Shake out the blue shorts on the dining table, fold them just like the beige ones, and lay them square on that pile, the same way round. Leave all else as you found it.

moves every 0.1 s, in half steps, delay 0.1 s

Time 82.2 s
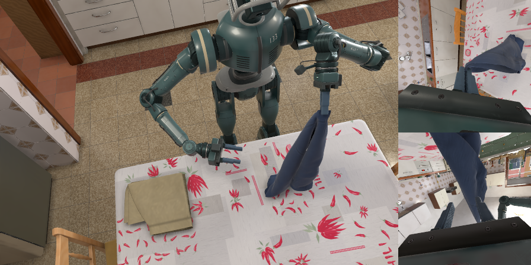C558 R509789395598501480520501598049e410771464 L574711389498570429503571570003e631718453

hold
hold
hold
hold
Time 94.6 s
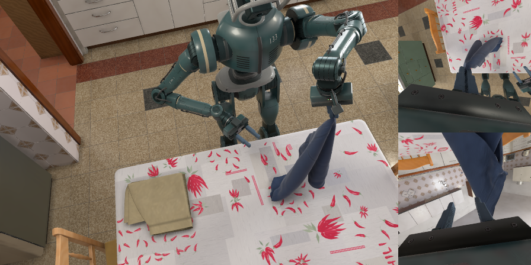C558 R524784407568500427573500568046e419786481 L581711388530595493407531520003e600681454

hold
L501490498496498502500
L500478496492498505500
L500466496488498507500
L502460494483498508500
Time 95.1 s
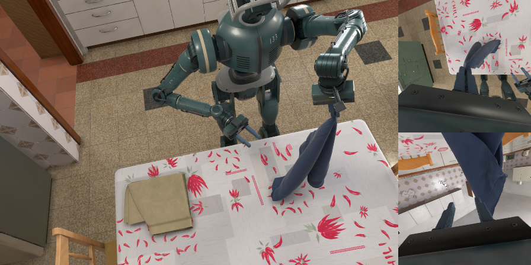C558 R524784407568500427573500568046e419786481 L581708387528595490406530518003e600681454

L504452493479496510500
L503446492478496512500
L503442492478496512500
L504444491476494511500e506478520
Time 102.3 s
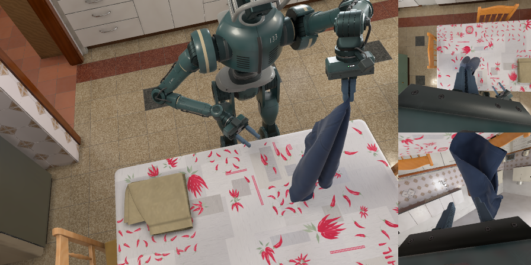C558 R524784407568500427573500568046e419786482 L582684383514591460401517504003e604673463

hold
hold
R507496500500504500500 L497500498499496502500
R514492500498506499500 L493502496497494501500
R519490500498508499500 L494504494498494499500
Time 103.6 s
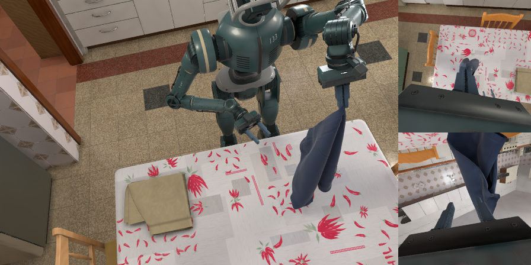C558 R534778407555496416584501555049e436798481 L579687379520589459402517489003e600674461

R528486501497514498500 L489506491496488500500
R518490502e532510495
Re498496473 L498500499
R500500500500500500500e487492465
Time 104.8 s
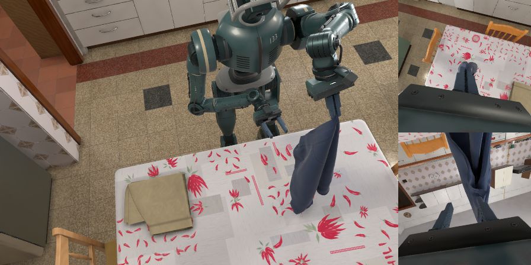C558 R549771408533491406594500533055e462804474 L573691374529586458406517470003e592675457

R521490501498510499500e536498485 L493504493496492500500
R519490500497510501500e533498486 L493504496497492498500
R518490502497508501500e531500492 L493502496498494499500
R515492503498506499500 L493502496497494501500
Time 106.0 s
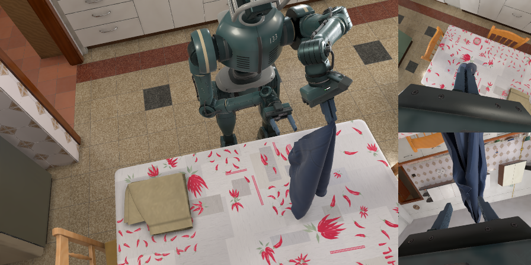C558 R556768408523488403597500523059e474804470 L571693372532585458409516461003e587677455

hold
hold
hold
hold
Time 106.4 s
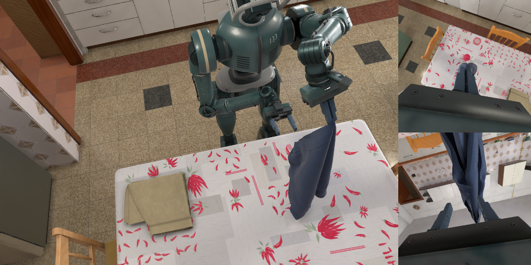C558 R556768408523488403597500523059e474804470 L571693372532585458409516461003e587677455

hold
hold
hold
hold
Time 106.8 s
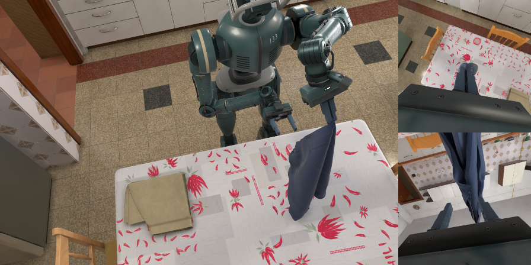C558 R556768408523488403597500523059e474804470 L571693372532585458409516461003e587677455

hold
hold
hold
hold
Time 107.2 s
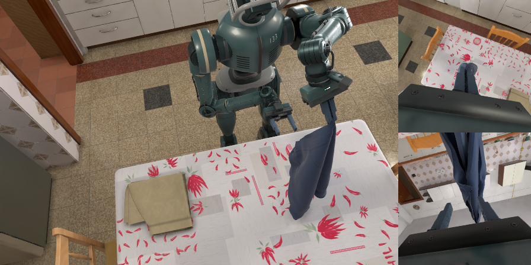C558 R556768408523488403597500523059e474804470 L571693372532585458409516461003e587677455

hold
Re498496484
Re494492465
R498500499e494488458
R502496497501504498500e509492475
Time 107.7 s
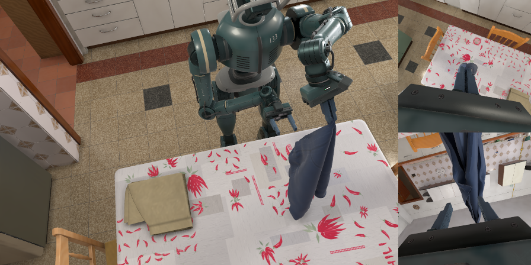C558 R556768409523488403597500523059e473803467 L571693372532585458409516461003e587677455

R509488494503510499500e534498503
R513484491504514500500e551500514
R515482488504518500500e555494500
R511486490503514499500e540486478
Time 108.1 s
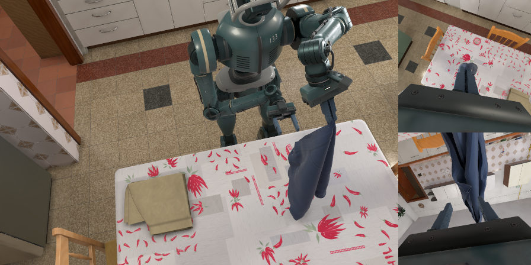C558 R558765407515490402599500515059e479803465 L571693372532585458409516461003e587677455

R505494496e513486465
Re497486460
R500496496502504501497e507486467
R507486485504516500500e540484483
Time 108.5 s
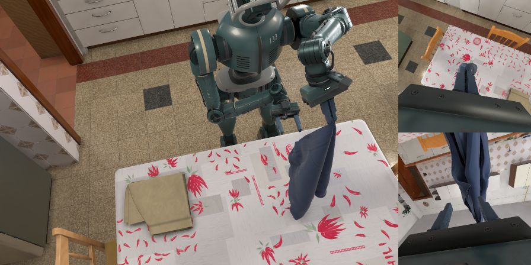C558 R559764406510491401599500510059e484800458 L571693372532585458409516461003e587677455

R513482475507524500500
R512484470507528500500
R507488467507526500500e555472485
R503490462503514499500e530476476
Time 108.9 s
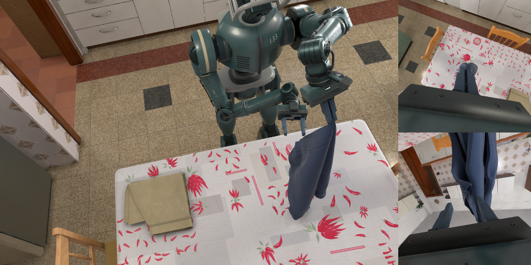C558 R561760400492496400600500492056e495796456 L571693372532585458409516461003e587677455

R501494458500504500497e509486479
R498498458500500500497e497492482
R495498459
R493498462
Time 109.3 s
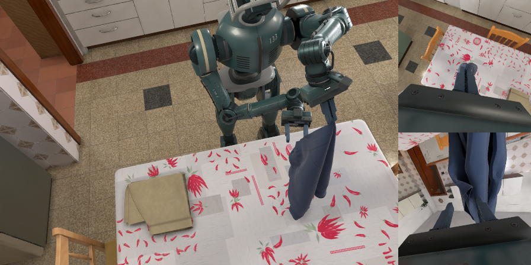C558 R561759391488496401599500488053e499792451 L571693372532585458409516461003e587677455

R492498469
R491500473
R492500478
R496498488
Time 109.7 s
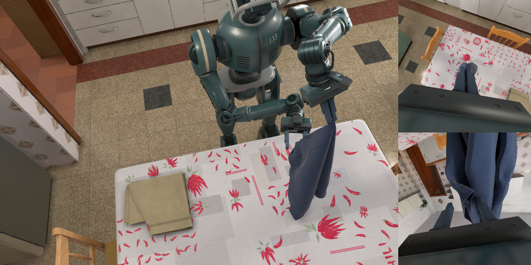C558 R560759384488496401599500488053e497791449 L571693372532585458409516461003e587677455

hold
hold
hold
hold
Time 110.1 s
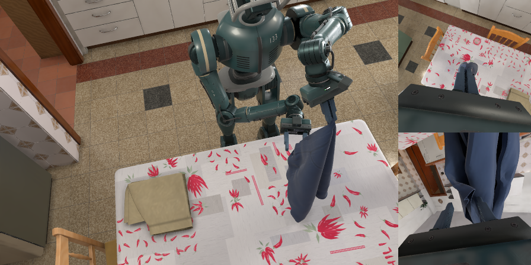C558 R559759383488496401599500488053e497791448 L571693372532585458409516461003e587677455

hold
hold
hold
hold
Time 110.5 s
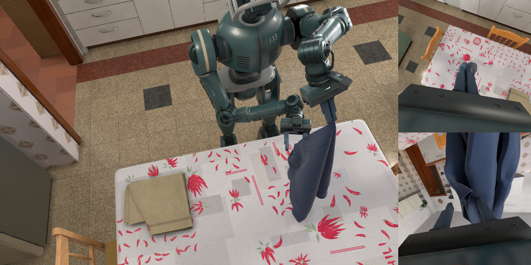C558 R559759383488496401599500488053e497791448 L571693372532585458409516461003e587677455

hold
hold
hold
hold
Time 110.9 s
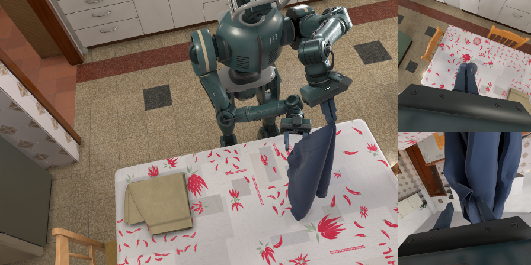C558 R559759383488496401599500488053e497791448 L571693372532585458409516461003e587677455

hold
hold
hold
hold
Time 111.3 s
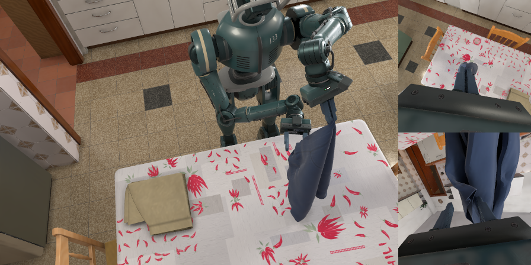C558 R559759383488496401599500488053e497791448 L571693372532585458409516461003e587677455

hold
hold
hold
hold
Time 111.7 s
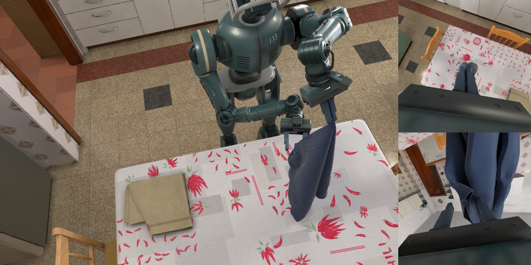C558 R559759383488496401599500488053e497791448 L571693372532585458409516461003e587677455

hold
hold
hold
hold
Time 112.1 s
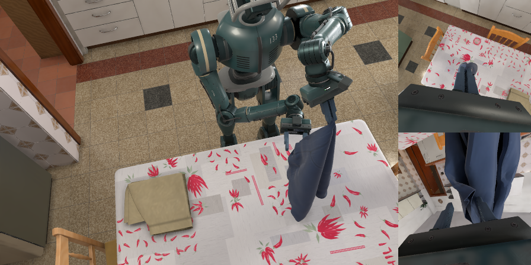C558 R559759383488496401599500488053e497791448 L571693372532585458409516461003e587677455

R501500498500500500486
R502500497500500500474
R502500497
R504500498
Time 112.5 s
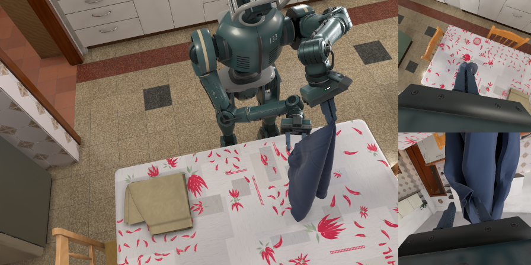C558 R560759383488496401599500488039e497790448 L571693372532585458409516461003e587677455

hold
R500500500
R498500499500500500490
R500500500500500500490
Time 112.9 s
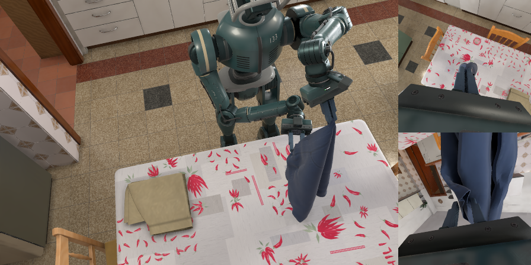C558 R560759382488496401599500488023e497790448 L571693372532585458409516461003e587677455

R500500500500500500491
R500500500500500500491
R500500500500500500492
hold
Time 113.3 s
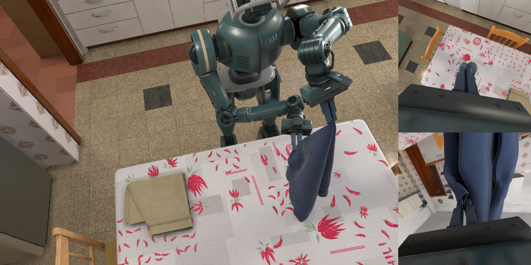C558 R560759382488496401599500488006e497790448 L571693372532585458409516461003e587677455

R499500502500500500495
hold
hold
hold
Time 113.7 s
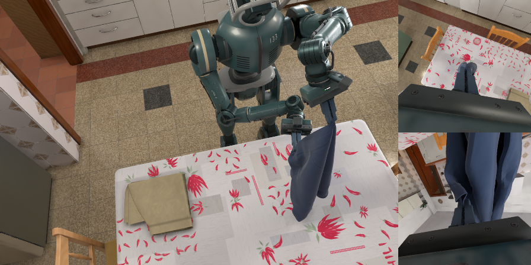C558 R560759382488496401599500488003e497790448 L571693372532585458409516461003e587677455

hold
hold
hold
hold
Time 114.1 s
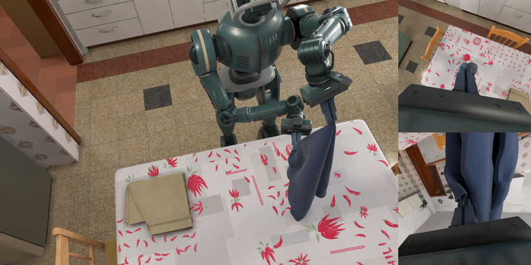C558 R560759382488496401599500488003e497790448 L571693372532585458409516461003e587677455

hold
hold
hold
hold
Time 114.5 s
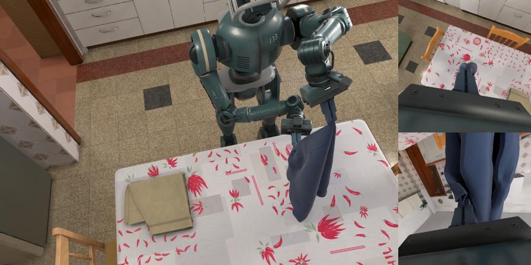C558 R560759382488496401599500488003e497790448 L571693372532585458409516461003e587677455

hold
hold
hold
hold
hold
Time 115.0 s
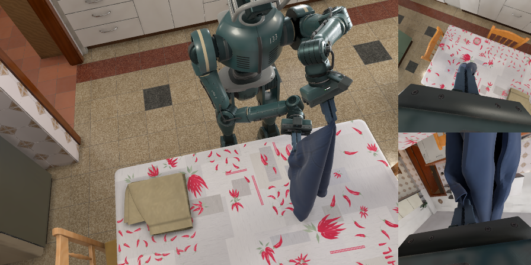C558 R560759382488496401599500488003e497790448 L571693372532585458409516461003e587677455

hold
hold
hold
hold
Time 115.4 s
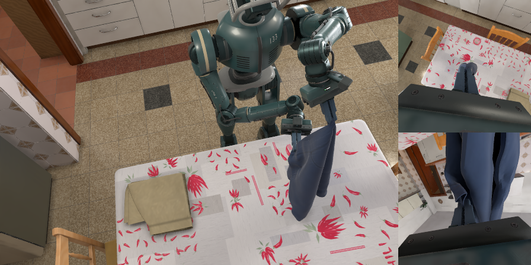C558 R560759382488496401599500488003e497790448 L571693372532585458409516461003e587677455

hold
hold
hold
hold
hold
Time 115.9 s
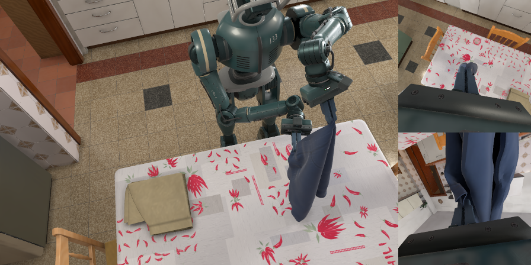C558 R560759382488496401599500488003e497790448 L571693372532585458409516461003e587677455

hold
hold
R495494497493494500500 L502500501499504497500
R490486494486488503500 L506502502502510494500
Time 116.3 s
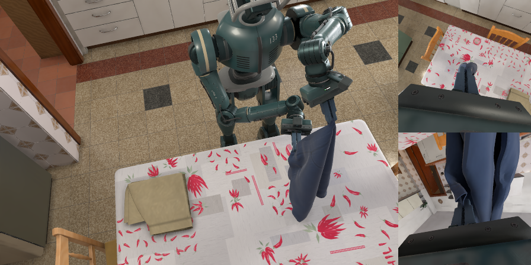C558 R560759382489496401599500489003e497790448 L571693372532585458409516462003e587677455

R485484493483484504500 L506504502502512494500
R485484493483484501500 L505504503500512493500
R485486493483484501500 L507504504500512493500
R487486494482484503500 L508504503502512494500
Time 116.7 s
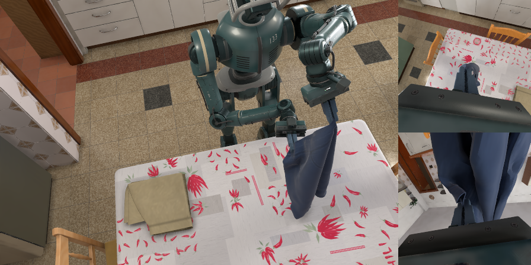C558 R557756381500483401600500500003e488792445 L572694373533583456407521470003e591676456

R487484494482484503500e448494478 L506502502502512494500e513494509
R487484494482484503500 L506504502500512493500
R487484494482484503500 L508504503500512493500
R486484496482484503500 L508504503500512493500
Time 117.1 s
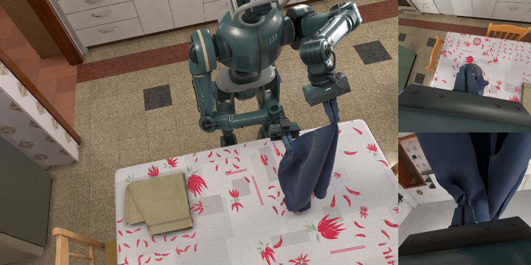C558 R554753379512470405599503512003e476791441 L574695373533582453406526479003e595675458

R486484496482484505500 L505502503500512493500
R487484494483482508500 L505502503502512494500
R487484494482484512500 L506504502502512494500
R487486494485486516500 L508506503500512493500
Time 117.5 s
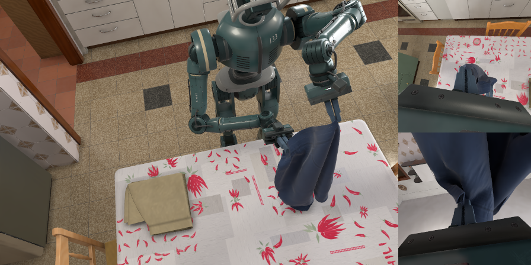C558 R551749378526459413597510524003e465788437 L576696373533581451406531488003e599675459

R488486497485484516500 L508504503500512493500
R488486497484484518500 L506502502500512493500
R488486497484484518500 L506504502502514494500
R487486494485484519500 L507506504502514494500
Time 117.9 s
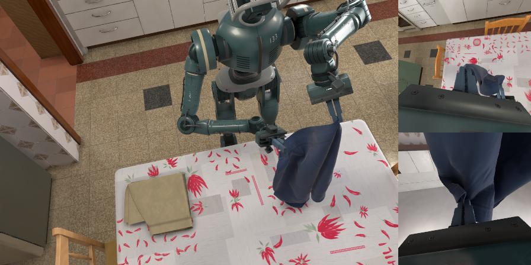C558 R548746377541453422591526532003e453783434 L577697373532579448407536497003e603675460

R489486495484484521500 L508506503500514493500
R488484497483484520500 L506504502501514491500
R488486497483484520500 L508504503501514491500e512496510
R488486497484486521500 L507504504500514493500
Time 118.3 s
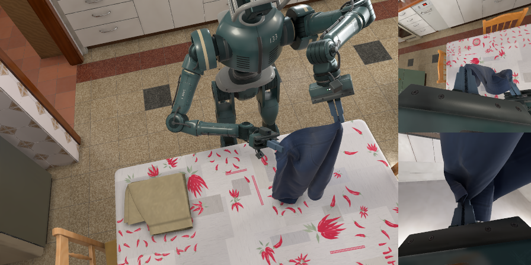C558 R545743376557451434581544538003e442775432 L579698374531578445409542508003e607675461

R488486497487488525500 L507504504500512493500
R491488496489490528500e460450491 L508504503500512493500
R489490495490492530500 L506504502502514494500
R489490495490492530500 L506504502503514492500
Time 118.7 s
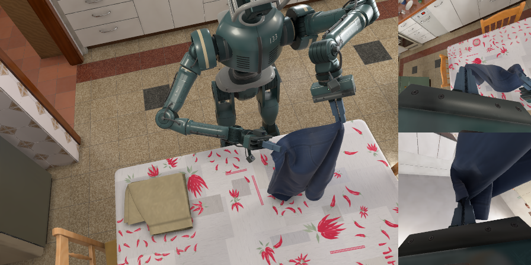C558 R543741375572458444567562540003e433766430 L581699374530576442413547517003e610675463

R491490496489490528500 L506504502501514491500
R489488495489490528500 L505506503500514493500
R489488495490490530500 L507506504500514493500
R489488495490490530500 L508504503500514493500
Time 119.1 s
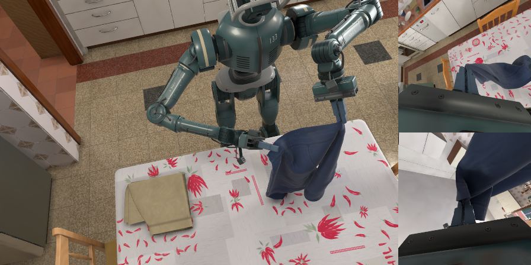C558 R540739374583472452549578539003e426756430 L582701375528575440418551526003e613676465

R487488494490494530500 L508504503501514491500
R487488494492496531500 L508506503501514491500
R489486495496496528500 L508506503501516491500
R490486494498500525500 L508506503501516491500
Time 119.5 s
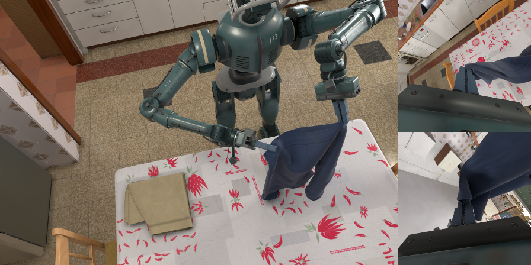C558 R538736373590489458528589535003e421746430 L584702375526574437425556535003e617677466

R488488492498502525500 L508504503500514493500
R485484490499502528500 L508504503500516493500
R483482489499502528500 L508506505501516491500e516502513
R485480490498502529500 L508508505502516489500e516502513
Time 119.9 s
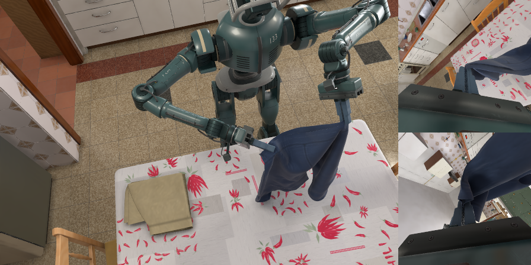C558 R535733371590507457509594534003e419724430 L586703375522572435434560544003e621679468

R485480493500504529500 L509506504501518491500e518506509
R485480490502506527500 L509508504501518491500e520508510
R485480490502510527500 L509508504500518488500
R484478487503512525500 L509506504500520488500
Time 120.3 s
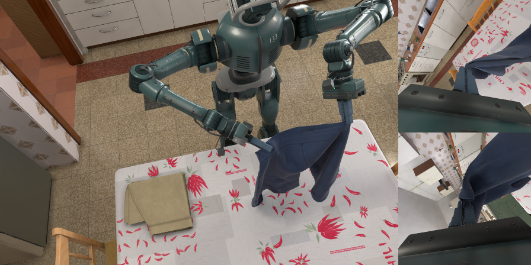C558 R531730369585526454490593535003e421703433 L588705376519572433445565553003e625680470

R484476487504514524500 L509506504501518491500
R487478491503512521500 L507506504501516491500
R487480494503510518500e527448525 L507506504501514491500
R487482491503512518500e520468517 L508506503501514491500
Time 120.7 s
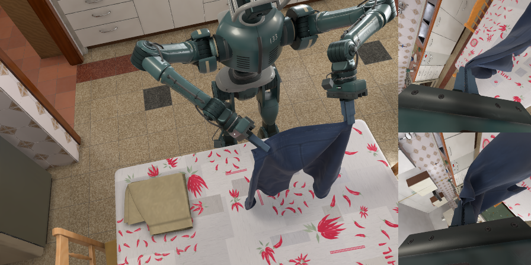C558 R528725367575541447478590538003e430682440 L590707377516571431458568560003e629682472

R486480489504514519500e519472515 L508506503501516491500
R487478491505516518500e521472516 L508506503501518491500
R488478492506518516500e522474514 L508506503500516493500
R488480492507520514500e520480510 L507506504500514493500
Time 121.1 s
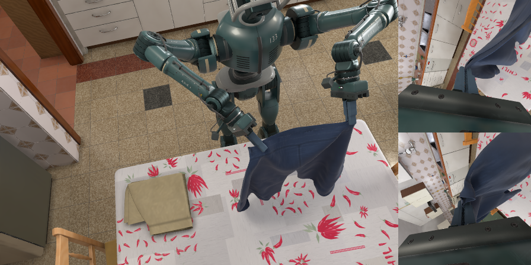C558 R525720364562552441471585544003e434675444 L592708377512571430470570565003e632683473

R488480492509518513500e517484506 L507506504501514491500
R487482491510518511500e516488501 L508506503501514491500
R489482495510518511500e516494498 L507506504500514493500
R489484495507520512500e515496495 L507504504500512493500
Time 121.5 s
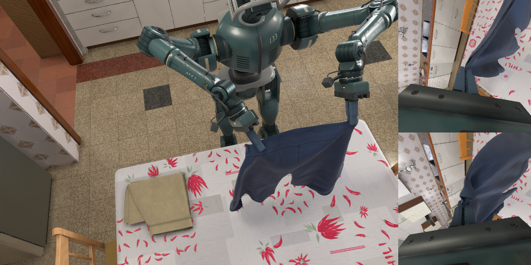C558 R522716363548561437470579554003e438672445 L593710378508570429482571568003e635685475

R489482495507520512500e517496492 L506504502502512494500
R488482492507518512500e518496490 L506504502502514494500
R488482492507518512500e519498489 L506506502500514493500
R492488497506514509500e515500491 L505504503499508494500
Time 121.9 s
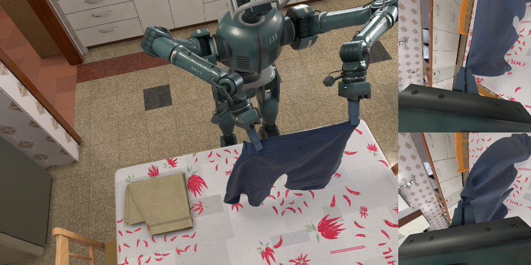C558 R520712361533568435472573562003e441671444 L594711379505570429493571570003e637687476

hold
L502498501501500498500
hold
hold
